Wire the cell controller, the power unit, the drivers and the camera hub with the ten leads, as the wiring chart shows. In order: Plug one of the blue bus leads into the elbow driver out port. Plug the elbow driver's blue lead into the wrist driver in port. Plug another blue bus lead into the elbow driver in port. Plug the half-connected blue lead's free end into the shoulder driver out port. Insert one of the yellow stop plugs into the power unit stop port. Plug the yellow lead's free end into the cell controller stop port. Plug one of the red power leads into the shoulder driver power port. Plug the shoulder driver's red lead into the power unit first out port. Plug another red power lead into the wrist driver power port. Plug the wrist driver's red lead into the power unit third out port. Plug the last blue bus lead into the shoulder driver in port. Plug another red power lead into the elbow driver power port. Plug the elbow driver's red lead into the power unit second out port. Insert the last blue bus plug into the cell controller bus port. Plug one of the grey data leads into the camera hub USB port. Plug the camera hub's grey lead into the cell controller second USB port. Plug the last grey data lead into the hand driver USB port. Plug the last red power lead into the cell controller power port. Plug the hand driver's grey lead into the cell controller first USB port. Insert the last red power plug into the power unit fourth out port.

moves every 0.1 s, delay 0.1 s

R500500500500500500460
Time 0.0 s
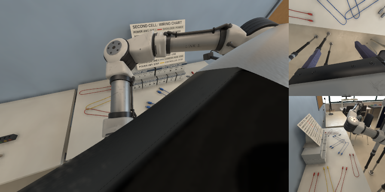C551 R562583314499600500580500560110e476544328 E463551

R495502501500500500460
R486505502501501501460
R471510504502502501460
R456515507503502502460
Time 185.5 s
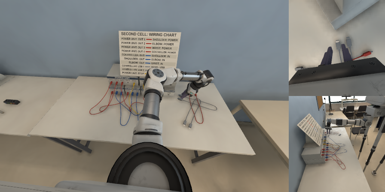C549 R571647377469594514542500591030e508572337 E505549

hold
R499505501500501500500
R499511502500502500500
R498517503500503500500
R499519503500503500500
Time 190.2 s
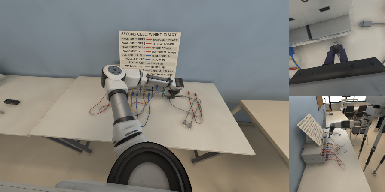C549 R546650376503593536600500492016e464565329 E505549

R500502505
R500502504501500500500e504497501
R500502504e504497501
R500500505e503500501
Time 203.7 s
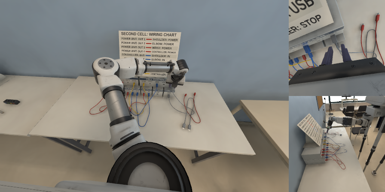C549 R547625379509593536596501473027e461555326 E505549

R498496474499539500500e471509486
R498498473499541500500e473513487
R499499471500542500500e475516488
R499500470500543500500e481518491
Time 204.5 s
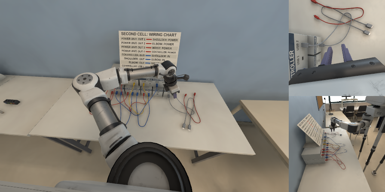C549 R546624356536593504513500401030e443566317 E505549

R510510473500543501500e512517511
R511512474500543500500e516518513
R512512474500542500500e521517515
R513513474500542500500e525515516
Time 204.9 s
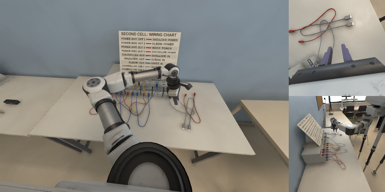C549 R550628345532593483453500412030e447574321 E505549

R513513474500542501500e528512517
R512513475501543501500e530508516
R512512474501543500500e531506515
R512512475500542500500
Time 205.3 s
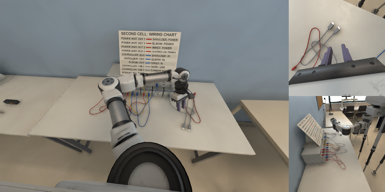C549 R555633334516594469411500455030e458578328 E505549

R512512475500542500500e534507513
R512512475500542500500e537505512
R511513476500540500500e535502510
R510516480500534500500
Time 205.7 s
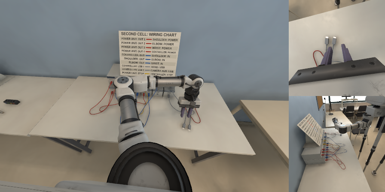C549 R560638324495594465401500513030e472581333 E505549

R507518485501526500500
R504517491500516500500
R502514496500508500500
R501510499
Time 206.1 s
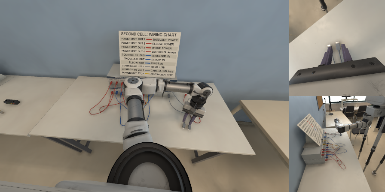C549 R563645318484594468411500545030e482584336 E505549

R500506499
R500502500
hold
hold
R500501500500500500496
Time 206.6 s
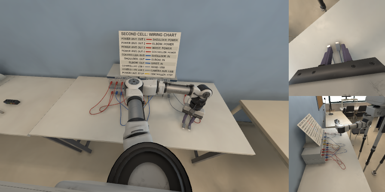C549 R563647318484594469411500546030e483586336 E505549

R500503501
R499505501500499500500
R499506501
R499506501
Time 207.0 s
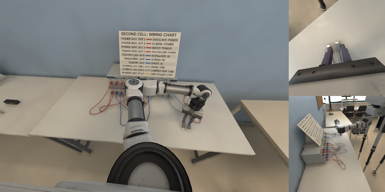C549 R563648318484594469411500545026e483586336 E505549

R500506501
R500506501
R500506501
R499506501501499499500e500498500
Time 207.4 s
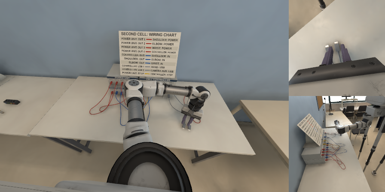C549 R562651319484594469411500545026e483588335 E505549

R499506501e499498500
R499506501e500501500
R500506500e502503500
R500506500e500505499
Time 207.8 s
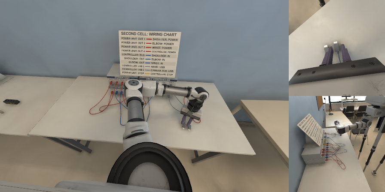C549 R562653319485594469410500544026e482587335 E505549

R500506500e500505499
R500506500e502502500
R500506500e501502500
R500505500
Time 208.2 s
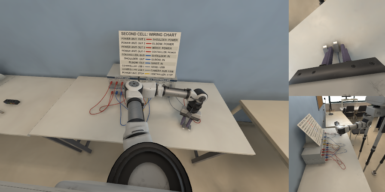C549 R562656319485594469410500544026e482589335 E505549

R500506500
R500506500
hold
R500501500
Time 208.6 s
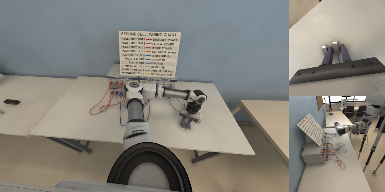C549 R562658319485594469410500544026e482591335 E505549

hold
hold
R501501500500500500474
R501501499
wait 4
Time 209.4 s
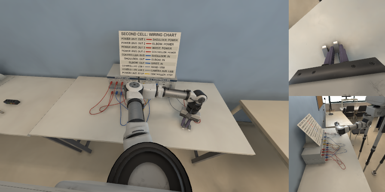C549 R563658319485594469410500544016e483591335 E505549

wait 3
R499497499
R497491498
R491480498
R484469498
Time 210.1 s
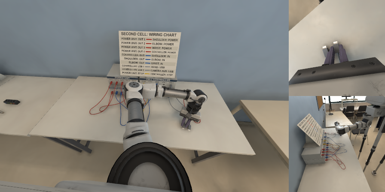C549 R562656318485594469410500544016e481589335 E505549

R475459498e473478496
R468455498499498501500e467474493
R466460500499493501500e463476490
R467469502499486500500
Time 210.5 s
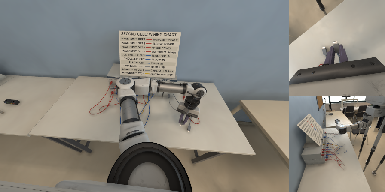C549 R553642318486594469410500543016e472582333 E505549

R470484503499477500500
R473495504499469500500e455497478
R475505505499463501500
R476508506500461501500
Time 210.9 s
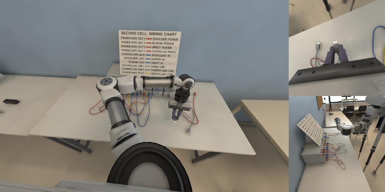C549 R540633319495594466401500514016e454578326 E505549

R476510506500460500500e458507468
R476510507500460500500e458502465
R476510506500459500500
R477510507500459500500
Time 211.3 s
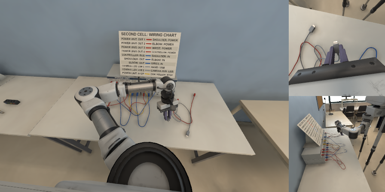C549 R530637321515594468409500458016e436580313 E505549

R480508509500460500500e469502463
R484507513500460500500e476500468
R490505517500460500500e482497475
R495503521500460500500e491496485
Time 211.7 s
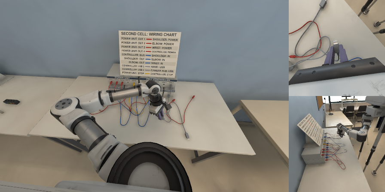C549 R522640325530594482447500415016e423581298 E505549

R499501525500460500500e495496492
R501500527500459500500
R502500527500459500500
R503499527500459500500
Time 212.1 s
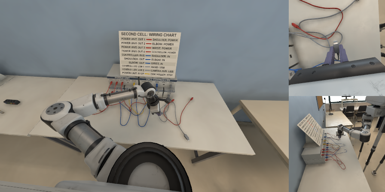C549 R521641334535594501503500400016e421580294 E505549

R503500527500459500500e506493511
R502500527501459500500e510494515
R502500527501459500500e512497518
R502500527500459500500
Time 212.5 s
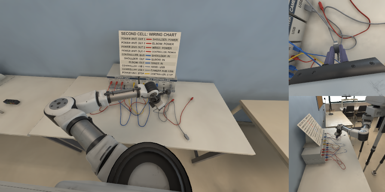C549 R522641346529594520558500418016e423578298 E505549

R502500527500460500500
R502500527501461500500e520502526
R501503527501466500500e521501524
R500507527500472500500
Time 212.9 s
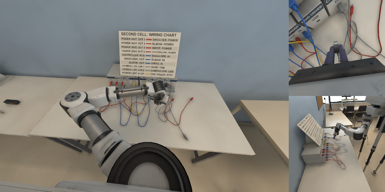C549 R523641357513593533593500463016e431579307 E505549

R499512529500482500500
R499515529500490500500
R499515527
R499513524e509505507
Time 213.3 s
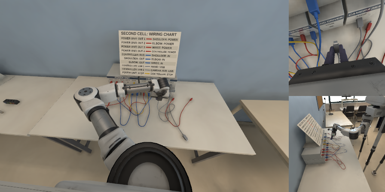C549 R522645369503593535600500491016e438581314 E505549

R499509518
R500505511
R500502505
R500501503501500500500
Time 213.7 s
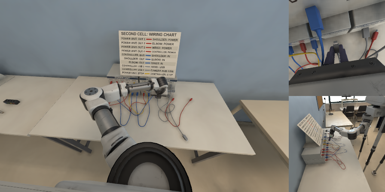C549 R522649377503593535600500491016e441583317 E505549

R500500501
hold
hold
hold
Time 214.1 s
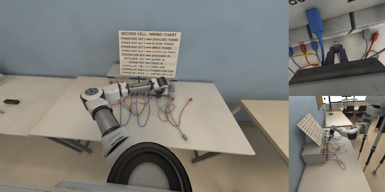C549 R522650377503593536600500491016e441583317 E505549

hold
R500500501
R500501502
R501502503499499500500
R501503504
R501503504
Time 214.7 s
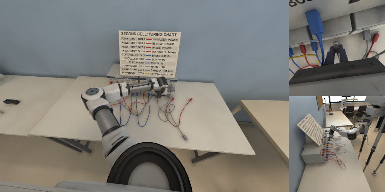C549 R522650378503594535600500492016e442584317 E505549

R501503503500499500500
R501502504
R500501505
R500500506
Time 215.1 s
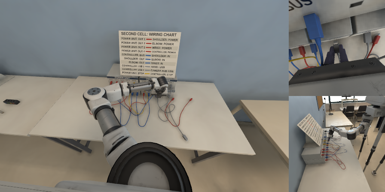C549 R523651380502594535600500493016e442585318 E505549

R500500506
R501500506
R501499506
R501499508
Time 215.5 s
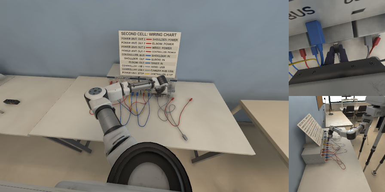C549 R523651382502594535600500493016e443585319 E505549

R501500510
R501500510
R501500511
R501500509
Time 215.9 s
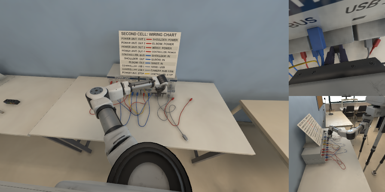C549 R523651383502594534600500493016e444585320 E505549

hold
R500501501501500500500
hold
hold
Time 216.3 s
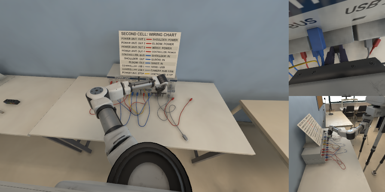C549 R523651383502594534600500493016e445585319 E505549

hold
hold
hold
R500500500501500499500
R500500499
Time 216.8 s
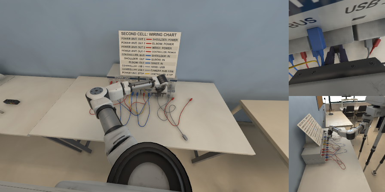C549 R523651383502594534600500493016e444585319 E505549

hold
hold
R500500499500500500511
hold
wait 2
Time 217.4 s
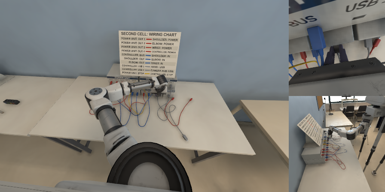C549 R523651383503594535600500493024e444586319 E505549

hold
R500500500
R500498498
R500495495
R499490489
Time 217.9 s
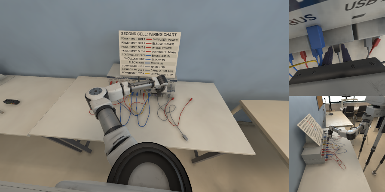C549 R523651382503594535600500493026e444585319 E505549

R498483482
R497475475501500500500
R497468470501501501500e488479491
R497468468504504504500
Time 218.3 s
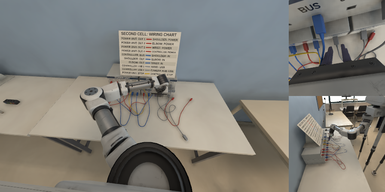C549 R522644375503593536600500493027e440582316 E505549

R498473469508508509500
R501482472513512513500
R507490476516516516500
R521496480516516515500e524481518
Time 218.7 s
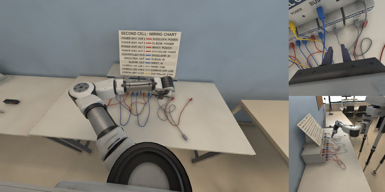C549 R522633363497589546598512483027e437572314 E505549

R538499485512512510500e540489529
R554500489507507505500e554497536
R564501492e566505537
R565500498e567509532
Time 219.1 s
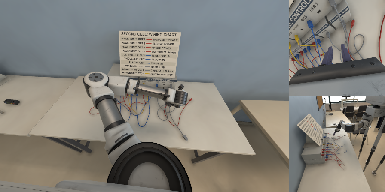C549 R536632356493578562590531471027e452568324 E505549

R560500506e562508523
R546501519500500500500e546505514
R530503532e527504507
R514506538
